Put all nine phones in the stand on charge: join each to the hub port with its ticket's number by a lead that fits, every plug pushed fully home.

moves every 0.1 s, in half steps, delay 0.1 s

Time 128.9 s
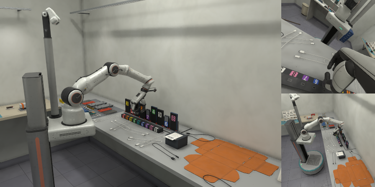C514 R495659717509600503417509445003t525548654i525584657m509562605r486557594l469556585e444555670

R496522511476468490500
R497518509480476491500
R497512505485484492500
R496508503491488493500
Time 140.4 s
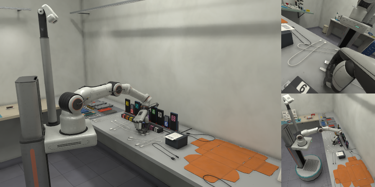C514 R507688680520596483437500422000t524556655i527575657m509562597r486557586l470557578e451586646

Rm500500496r500501496l500501497
Rt500503498i500497498
Rt500501499i500499499m500500501r500500501l500500501
R497496496t500499500i500501500m500500503r500499503
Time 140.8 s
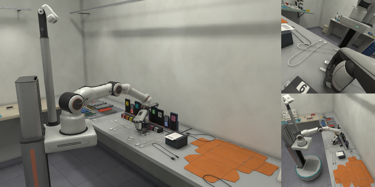C514 R507688680520596483437500422000t524556655i526575657m509562593r486558582l470558575e451586646

R497490496i500502500
R500486498t500495500i499506500m500500503r500499503l500500502
R500482498t500492500i499509500m500500503r499501505l500500504
R498482498t500495500m500500503r500500506
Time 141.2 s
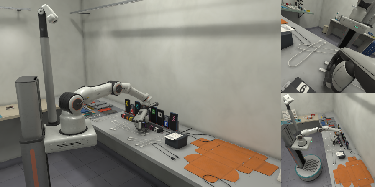C514 R507687680520596484437500422000t524552655i526579657m509561597r486557587l469558577e451584646

R496484499498500502500m500500503r500501504
R494488501495500505500m500500503r500500503l500500502
R494494501m500500503r500500502
R496498499m499500503r500499502l500499502
